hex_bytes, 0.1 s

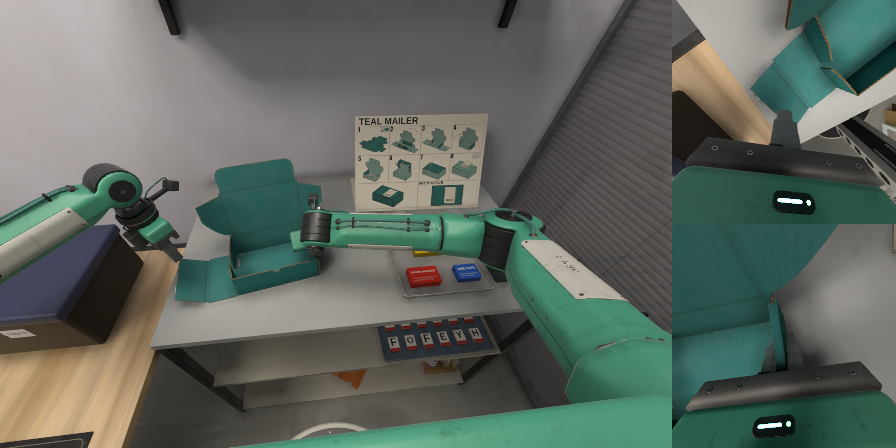R -75 601 502, -17 84 51, 96 2 29, 9. L -382 511 388, 13 99 -2, 83 -12 -55, 0. Base. Head -6 46. Camera 625, 0 72 70, 100 0 0

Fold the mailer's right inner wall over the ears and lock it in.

800800800800800800EDA7B97908127E681D715FFF800800800800800
